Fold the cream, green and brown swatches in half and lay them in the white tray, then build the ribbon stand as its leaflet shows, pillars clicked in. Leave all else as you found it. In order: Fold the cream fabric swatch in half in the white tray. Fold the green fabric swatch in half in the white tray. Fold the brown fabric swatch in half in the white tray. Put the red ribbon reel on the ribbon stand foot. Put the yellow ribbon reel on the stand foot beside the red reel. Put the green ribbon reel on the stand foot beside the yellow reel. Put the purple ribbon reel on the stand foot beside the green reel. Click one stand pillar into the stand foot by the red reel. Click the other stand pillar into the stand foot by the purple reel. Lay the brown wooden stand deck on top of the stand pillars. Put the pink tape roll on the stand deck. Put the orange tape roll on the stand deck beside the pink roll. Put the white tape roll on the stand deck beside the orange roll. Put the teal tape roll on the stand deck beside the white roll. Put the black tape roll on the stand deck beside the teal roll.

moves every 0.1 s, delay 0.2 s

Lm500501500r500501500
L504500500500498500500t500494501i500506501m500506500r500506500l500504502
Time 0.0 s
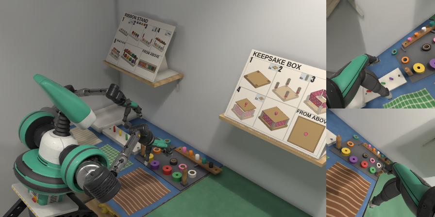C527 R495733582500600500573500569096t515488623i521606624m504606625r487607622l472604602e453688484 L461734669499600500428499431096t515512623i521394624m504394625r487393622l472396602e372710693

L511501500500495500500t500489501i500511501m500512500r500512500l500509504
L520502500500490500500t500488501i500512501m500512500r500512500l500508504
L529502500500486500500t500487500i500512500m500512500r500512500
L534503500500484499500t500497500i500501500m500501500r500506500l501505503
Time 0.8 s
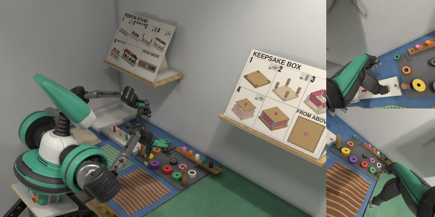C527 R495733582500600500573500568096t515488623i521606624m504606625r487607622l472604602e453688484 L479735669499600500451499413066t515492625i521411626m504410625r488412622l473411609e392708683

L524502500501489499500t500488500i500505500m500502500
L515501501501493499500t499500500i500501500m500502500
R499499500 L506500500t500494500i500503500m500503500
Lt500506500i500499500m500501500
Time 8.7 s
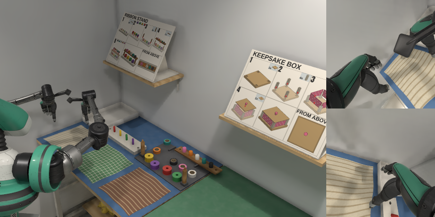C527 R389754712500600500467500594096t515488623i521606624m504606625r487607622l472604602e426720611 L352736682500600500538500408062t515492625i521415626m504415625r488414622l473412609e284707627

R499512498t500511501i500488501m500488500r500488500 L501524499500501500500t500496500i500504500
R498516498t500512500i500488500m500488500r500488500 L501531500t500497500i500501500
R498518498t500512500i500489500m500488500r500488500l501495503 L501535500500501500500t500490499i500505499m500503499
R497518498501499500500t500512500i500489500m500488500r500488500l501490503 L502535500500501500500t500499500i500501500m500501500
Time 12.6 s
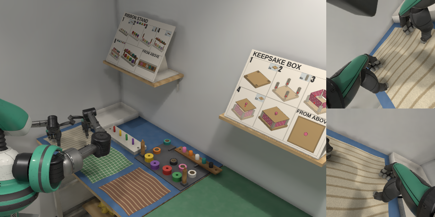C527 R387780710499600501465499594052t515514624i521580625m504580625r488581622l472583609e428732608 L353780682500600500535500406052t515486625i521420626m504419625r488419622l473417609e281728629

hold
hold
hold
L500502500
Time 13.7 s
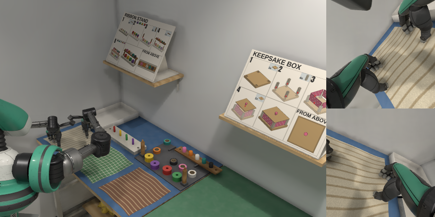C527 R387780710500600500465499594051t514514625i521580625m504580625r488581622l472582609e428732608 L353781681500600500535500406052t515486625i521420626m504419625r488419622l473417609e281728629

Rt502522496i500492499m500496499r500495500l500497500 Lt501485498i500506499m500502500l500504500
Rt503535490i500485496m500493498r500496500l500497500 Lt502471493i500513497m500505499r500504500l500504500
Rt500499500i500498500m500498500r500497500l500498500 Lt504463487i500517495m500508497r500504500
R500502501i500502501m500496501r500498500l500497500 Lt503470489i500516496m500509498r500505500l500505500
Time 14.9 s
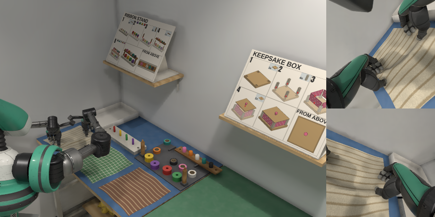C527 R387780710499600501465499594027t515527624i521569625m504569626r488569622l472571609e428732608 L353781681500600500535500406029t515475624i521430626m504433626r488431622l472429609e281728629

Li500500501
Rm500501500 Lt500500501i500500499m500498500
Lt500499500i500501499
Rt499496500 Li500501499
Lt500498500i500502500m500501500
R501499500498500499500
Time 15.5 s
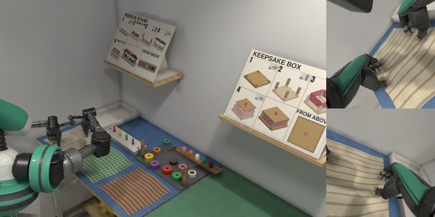C527 R387780710499600501465499594029t515525625i521569625m504568626r488569622l472571609e428732608 L353781681500600500535500406033t515478625i521430626m504430626r488431622l472429609e281728629

R502496501494500498500 Lt500497500m500502500
R501494501495500498500t500499500 Lt500497499m500501499
R499496500497500499500t500502500 Lt501496499
Rt500503500
Lt501496499
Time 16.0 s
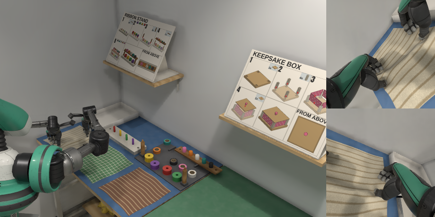C527 R388778710501600495465505594031t515522625i521569625m504569626r488569622l472571609e426730610 L353781681500600500535500406031t515477625i521431626m504431625r488431622l472429609e281728629

Rt500502500
Rt500497500i500504500m500504500r500504500l500504500
Rt500491500i500509500m500510500r500509500l500510500
Rt500486500i500514500m500514500r500512500l500515500 Lt499500500
Rr500511500 Lt500501500
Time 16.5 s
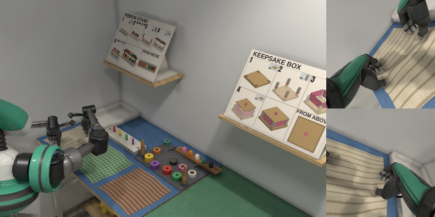C527 R388779710502600495465506594032t515523625i521571625m504571626r488571622l472573609e425730610 L353781682500600500535500406027t515473624i521432626m504431625r488431622l472429609e281728629

hold
hold
hold
Li500500499
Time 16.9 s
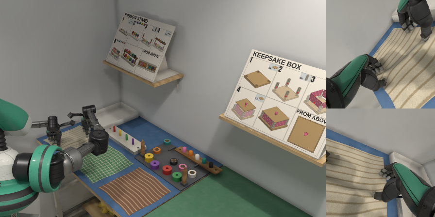C527 R388779710502600495465505594057t515511625i521583625m504583626r488584622l472586609e425730610 L353781682500600500535500406027t515474624i521432626m504431625r488431622l472429609e281728629

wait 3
R500503500 Lt500501501i500500501
R500506500
R500508500 Lt499502501
R500508499
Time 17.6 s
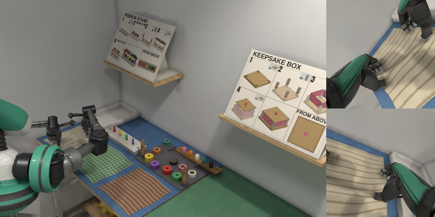C527 R388779710502600495465505594057t515511625i521583625m504583625r488584622l472586609e425731610 L353781682500600500535500406027t515474624i521432625m504431625r488431622l472429609e281728629

R500508499
R501508499
Rm500502501
hold
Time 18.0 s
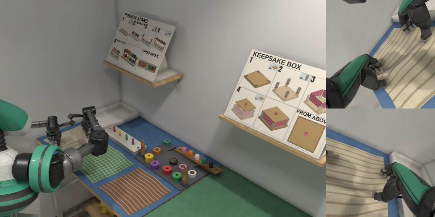C527 R387780710501600497465504594057t515511625i521583625m504582625r488584622l472586609e425731610 L353781681500600500535500406028t515475625i521432626m504431625r488431622l472429609e281728629

hold
Rt500507500i500494500m500495501r500494500l500495500 Lt500501500
Rt500512500i500489500m500489501r500489500l500489500
Ri500488500m500489501r500488500l500489500 Lt500502499
Rt500506500i500492500m500500501r500496500l500494500
Rt501511498i500495499m500494499r500496500l500496500
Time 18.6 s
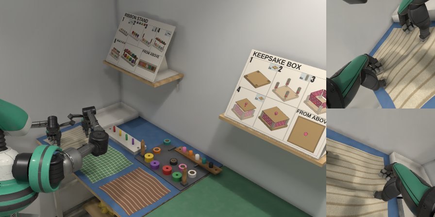C527 R387780711501600497465503594041t515520625i521574625m504579625r488574622l472576609e425731610 L353781681500600500535500406029t515475625i521432626m504431625r488431622l472429609e281728629

Rt500501500i500498500m500499500r500497500l500498500
Rt500502499l500498500 Lt500499500
Rt501512497i500492499m501494500l500498500
Rt500500501i500499500m500500501r500499500
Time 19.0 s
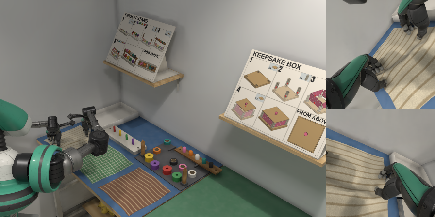C527 R387780710501600497465503594035t515525624i521570625m504580625r488570622l472573609e426731610 L353781681500600500535500406030t515476624i521432626m504431625r488431622l472429609e281728629

Rt501507499i500496499m500497500
Rt500496501i500502500m500500501
Rt501510497i500494499m500496500r500499500l501499500 Li500500499
Rt502518494i500490498m500493500
Rt502521492i499488497m500492499
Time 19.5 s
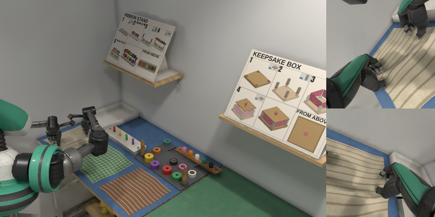C527 R387780710501600497465503594027t516531623i521566624m504581624r488569622l472571609e426731610 L353781681500600500535500406029t515475624i521432626m504431625r488431622l472429609e281728629

Rt499492503i500504502m500500501
Rt498480506i500511503m500487501 Li500500501
Rm500485501r500501500 Lt500499501
Rm501483501
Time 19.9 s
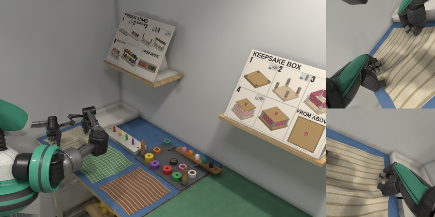C527 R387780710501600497465503594015t516541621i521560624m504580624r488568622l473570609e425731610 L353781681500600500535500406029t515475624i521432625m504431625r488431622l472429609e281728629

R502508497i500502500m501482499
Rm501483498
Rt500499500m500484497
Rm500487497 Lt500500499
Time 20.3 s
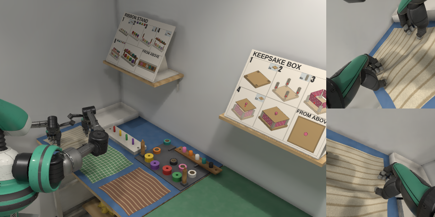C527 R387779711501600497465503594029t515526625i521568626m504572627r488569622l473570609e425731610 L353781681500600500535500406028t515475625i521432626m504431625r488431622l472429609e281728629

Rm500491497
hold
Rm500505501
R501507499497500499500i500498500m500509502
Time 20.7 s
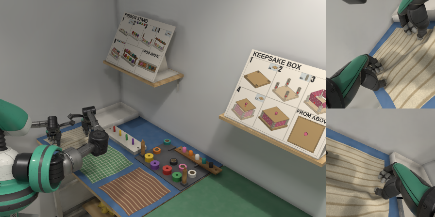C527 R387780710501600497465504594024t515525625i521570626m504558624r488569622l473570609e426731610 L353781681500600500535500406028t515475624i521432626m504431625r488431622l472429609e281728629

R501506499496500498500m500509502
R500506500494500498500i500497500
R500506500494500497500i500497499m500503500
R498506502495500498500m500503500
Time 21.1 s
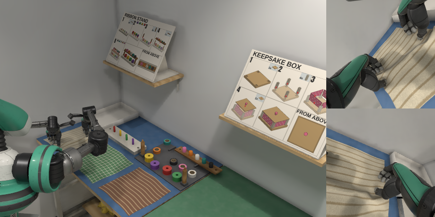C527 R387780710502600494465506594028t515525625i521570626m504566625r488569622l473570609e423731611 L353781681500600500535500406028t515475624i521432626m504431625r488431622l472429609e281728629

R496506505496500498500i500497499
R494506508m500503501
R493505509i501500501
R493505507i501504502m500506502
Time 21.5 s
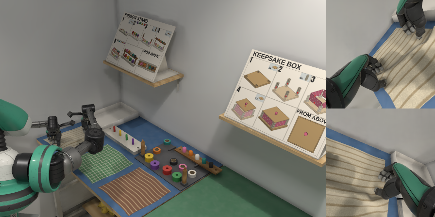C527 R386780712504599489466511593025t515525625i521565624m504566624r488569622l473570609e417730615 L353781681500600500535500406028t515475624i521432626m504431625r488431622l472429609e281728629

Ri501507503m500508503
Ri501509503m500509503
Ri501511503
Ri501512503m499509504
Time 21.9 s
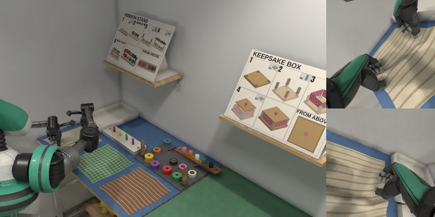C527 R385780714504599489466512593022t515525625i521561624m504565624r488569622l473570609e414729616 L353781681500600500535500406028t515475624i521432626m504431625r488431622l472429609e281728629

R498505501i501513503m499509504
R499502501502500501500i501515503m499510504
R499496500506500502500i501515502m500510503
R500494499506500503500i501513501m500509502
R500495499504500502500i500504500
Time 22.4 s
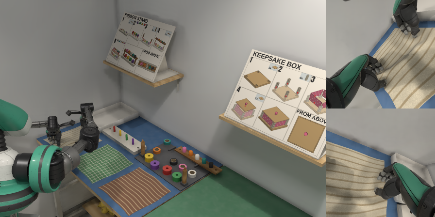C527 R385779714504600491466510593028t515525625i521568626m503569626r488569622l473570609e417730615 L353781681500600500535500406028t515475624i521432626m504431625r488431622l472429609e281728629

Ri499494499m500496499 L500500500t500500501i500499500
Ri499491499m500493498
hold
hold
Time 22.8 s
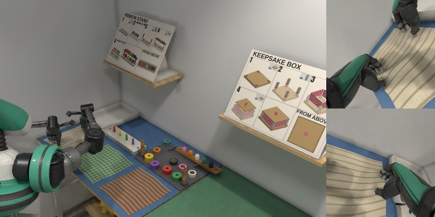C527 R384778714502600496465504594033t515525625i521574626m504574627r488569622l473570609e420730613 L353781682500600500535500406029t515475624i521432626m504431625r488431622l472429609e281728629

hold
Rm500499500 Lt500500499
R501500500
hold
Lt501500500
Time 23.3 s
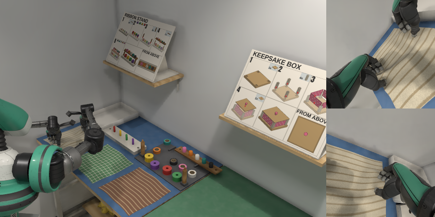C527 R385778714502600496465504594029t515525625i521569626m504569626r488569622l473570609e420730613 L353781682500600500535500406028t515475624i521432625m504431625r488431622l472429609e281728629

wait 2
R504501493t500495500i500504500m500505500r500505500l500505500
R508501487t500490500i500510500m500511500r500510500l500511500
R508501489t500488500i500512500m500512500r500511500l500512500
Rr500508500
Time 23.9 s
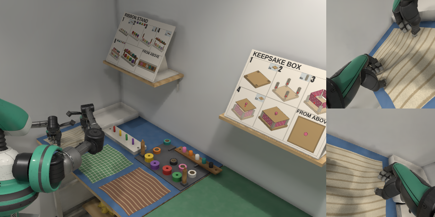C527 R386778713502600496466504594033t515523625i521571626m504571626r488572622l473573609e424731611 L353781682500600500535500406028t515475624i521432625m504431625r488431622l472429609e281728629

Rl500504500
hold
hold
R500500499 Lt499500500
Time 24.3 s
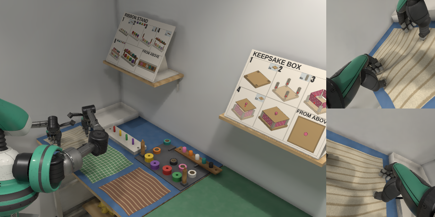C527 R387778711502600496465504594053t515513625i521581626m504581626r488581622l473584610e425731611 L353781682500600500535500406028t515475624i521432625m504431625r488431622l472429609e281728629

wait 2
Lt500499501
R500501500
R500504500
R499506500
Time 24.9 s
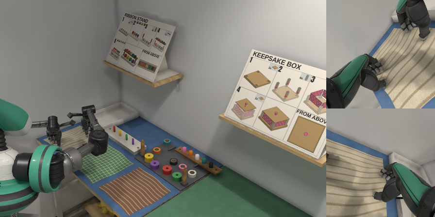C527 R387778710502600496465504594054t515513625i521581626m504581626r488582622l473584610e425731611 L353781682500600500535500406028t515475625i521432625m504431625r488431622l472429609e281728629

R499507501 Lt499500500
R499506500
R500506500500500500500 Lt499500499
Ri500501500
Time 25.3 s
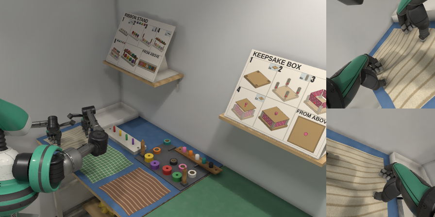C527 R387780711501600497466504594052t515513625i521580626m503580625r488582622l473584610e425732611 L353781681500600500535500406028t515474625i521432625m504431625r488431622l472429609e281728629

Rm501502501
Ri500502500m501503501
hold
R500505498t500506500i500494500m500495501r500494500l500496500 Lt499501500
R501505497499500500500t500512500i500489500m500489501r500489500l500490500e503498499
R501505496t500512500i500488500m500488500r500488500l500490500
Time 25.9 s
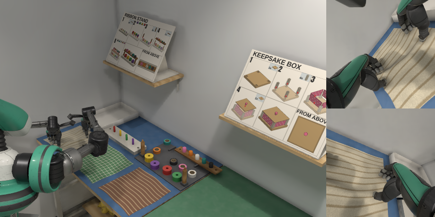C527 R387780711501600498466502594052t515512625i521580626m504579625r488581622l473584610e425732610 L353781681500600500535500406028t515474624i521432625m504431625r488431622l472429609e281728629

R502506495t500510500i500494500m501500500r500494500l500490500
R502506494498500500500t500504500i500496500r500495500l500497500
R503506494t500499500i500499500m501497499r500496500l500495500
R502505494499500500500t501510497i500492498m500491499r500496500l500496500
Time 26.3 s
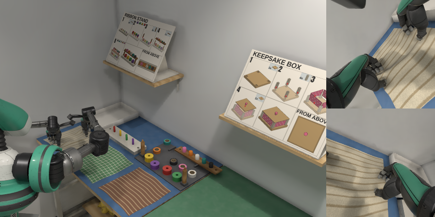C527 R387780710501600499465501594033t515525625i521569626m504578626r488570622l472572610e427731609 L353781682500600500535500406028t515475624i521432625m504431625r488431622l472429609e281728629

R502505494t502523492i499486496m500486498
R502505494t503531488i499483494m500484497
R503504495t502522491m500486497r500498500l500498500
R502503496t501508497i500494498r500497500l500497500
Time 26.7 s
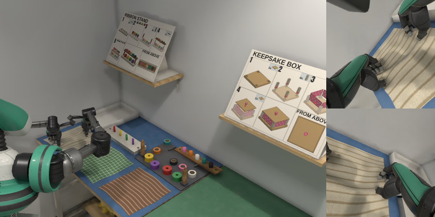C527 R387780709501600500465501594011t516541620i521558623m504575625r488566622l472568610e429731608 L353781682500600500535500406028t515475624i521432625m504431625r488431622l472429609e281728629

R501502497t499479507i501510503m500498502r500502500l500502499 Lt500500501
Rm500501503
Ri500511503l500503500
Ri500508502m500501503
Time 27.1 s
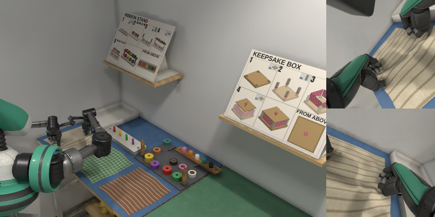C527 R388781708501600499465501594008t516540621i521559624m504566624r488565622l472567609e430731608 L353781682500600500535500406028t515475625i521432625m504431625r488431622l472429609e281728629

R500500500500500500500t500496501i500506501
hold
Rt500499500i500501500 L500500500
Ri500498500 Lt500501499
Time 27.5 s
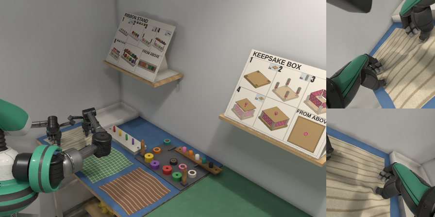C527 R388780708501600499465501594025t515527624i521569626m504566626r488567622l472569609e430731607 L353781682500600500535500406028t515474625i521432625m504431625r488431622l472429609e281728629

Ri500497500
Rm501502500
R500498500499499500500m501503500
R500492500498497500500
R500490500498496500500
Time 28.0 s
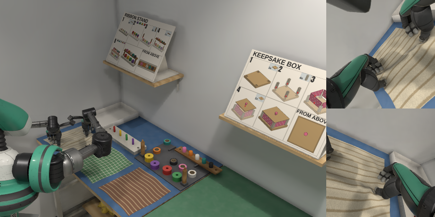C527 R388780708501600499465501594024t515527624i521567626m504565626r488567622l472569609e430731608 L353781682500600500535500406028t515475624i521432625m504431625r488431622l472429609e281728629

Rm499500499
Rm499499499 Lt500499500
hold
Rm500499500 L500500500
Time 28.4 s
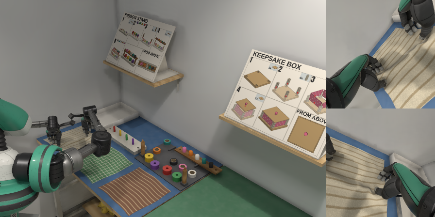C527 R388777708501600497462503592025t515527624i521567626m504567625r488567622l472569609e429730608 L353781682500600500535500406029t515475624i521432625m504431625r488431622l472429609e281728629

Rt500496500i500504499m500504500r500504500l500504500
R498500499t500491500i500509499m500509500r500510500l500510500
R498500498t500486500i500514500m500514500r500511500l501512500
Rt500483500i500517500m500516500r500513500l500517499
R500499499t500482500i500518500m500518500r500515500l501513499
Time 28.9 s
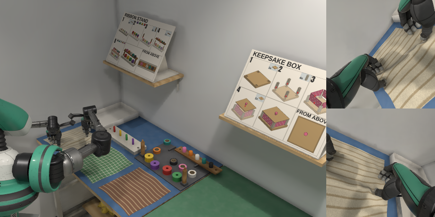C527 R388777707501600497462503592041t515519624i521575625m504575625r488576622l472578610e429730608 L353781682500600500535500406028t515474624i521432625m504431625r488431622l472429609e281728629

Rt500481500i500516500m500518500r500518500l500513497
Rt500485500i500513500m500514500r500517499l500509496
Ri500508500l500508496
hold
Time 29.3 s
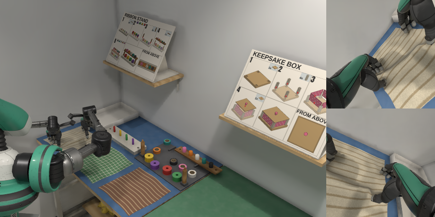C527 R388777707501600497462503592086t515496625i521596625m504597625r487596622l473593608e429730608 L353781682500600500535500406028t515474624i521432625m504431625r488431622l472429609e281728629

hold
hold
Rl499504498
hold
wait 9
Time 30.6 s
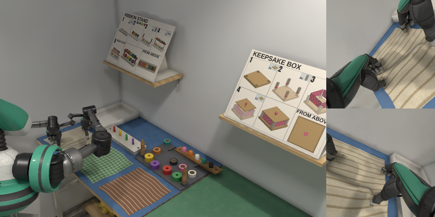C527 R388777707501600497462503592092t515493625i521600625m504600625r487601621l473598606e429730608 L353781682500600500535500406028t515474624i521432625m504431625r488431622l472429609e281728629

R499504500
R499508501
R498511501
R498510502
R499508500
Rm501502501
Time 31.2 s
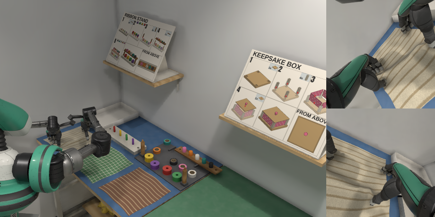C527 R387780708501600497462503592092t515493625i521600625m504599625r487601621l473598606e428732608 L353781682500600500535500406028t515474624i521432625m504431625r488431622l472429609e281728629

Rm501503501
Rm501503501
Rm501504501
Rt500501500i500498500m501498501r500497500l499497501
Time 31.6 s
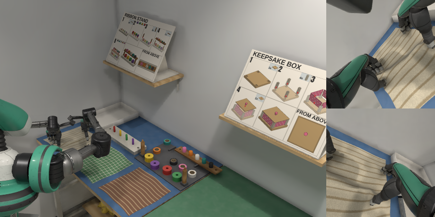C527 R387780708501600499462501593091t515493625i521600625m504598625r487601621l473598605e429732608 L353781681500600500535500406028t515474624i521432625m504431625r488431622l472429609e281728629

R500506500t500507500i500492500m500491501r500491500l500492503
Rt500511500i500488500m500487501r500487500l500489503
Rt500511500i500489500m500487501r500487500l500494501
Rt500510500i500496500m501499501r500494500l499498500
R501506497t500503500i500495500r500496500l499502499
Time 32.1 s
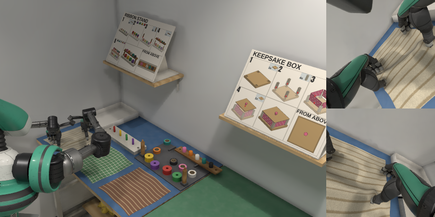C527 R387780709501600499462501592076t515501625i521590625m503595625r487590621l474586610e428732609 L353781682500600500535500406028t515474624i521432625m504431625r488431622l472429609e281728629

Rt500503500
Rt500503500m501499500l499503498
Rm501499500l499503498
Rt500503500i500498500m501498501l499504498
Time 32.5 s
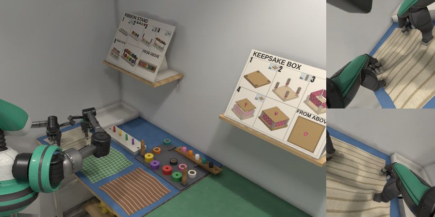C527 R387780708501600499462501592068t515507625i521584625m503596625r488584621l473583611e428732608 L353781681500600500535500406028t515474624i521432625m504431625r488431622l472429609e281728629

Rt501517499i500490500m501494501l499504498
Rt502530495i499483498m501490500l499504498
Rt502534493i499481497m501486500r500498500l499502498
Rt501523494i500484497m501483500r500493500l499496498
Rt500504499i500493499r500490500l499492498
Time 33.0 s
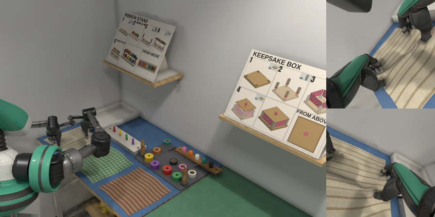C527 R387780708501600499462501592042t516527623i521573625m504595624r488584621l473583611e428732609 L353781682500600500535500406028t515474624i521432625m504431625r488431622l472429609e281728629

Rt499492503i500499501m500485500r500490500l500491499
Rt499489504i500502502r500492500l500494500
Rt499490503i500503501r500494500l500496500
Rt499493502i500502501l500497500
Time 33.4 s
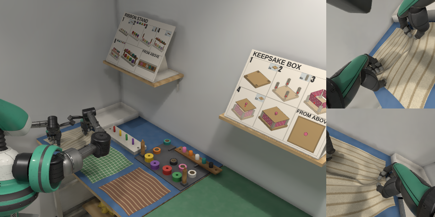C527 R386780709501600499462501592024t516536621i520563624m504587625r488574621l472575609e428732609 L353781682500600500535500406028t515474624i521432625m504431625r488431622l472429609e281728629

Rt500495501
Rt500496501i500501501
Ri500501500r500499500
R501503498497501499500t500497500i500502500m501492500
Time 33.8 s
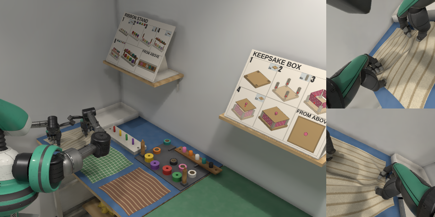C527 R386780709501600499461501592034t515527623i520566625m503587625r488570621l472571609e428732609 L353781682500600500535500406028t515474624i521432625m504431625r488431622l472429609e281728629

R500497500495501498500t500497500
R499493501494500498500m500493500
R499494501
Rt500499500
